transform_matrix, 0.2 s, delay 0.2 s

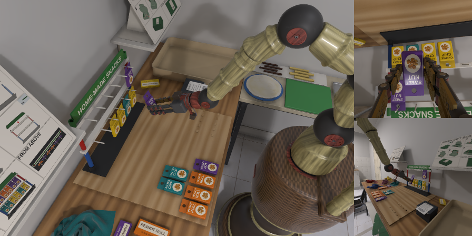R 698 -97 980, 85 -11 -52, 13 99 1, 47. Base. Camera 401 652 1832, 16 -63 -76, -96 -28 2
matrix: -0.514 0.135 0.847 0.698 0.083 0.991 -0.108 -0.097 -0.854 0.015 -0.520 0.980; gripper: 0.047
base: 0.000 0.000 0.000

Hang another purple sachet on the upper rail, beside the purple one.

matrix: -0.186 0.038 0.982 0.776 0.069 0.997 -0.025 -0.113 -0.980 0.063 -0.188 1.037; gripper: 0.044
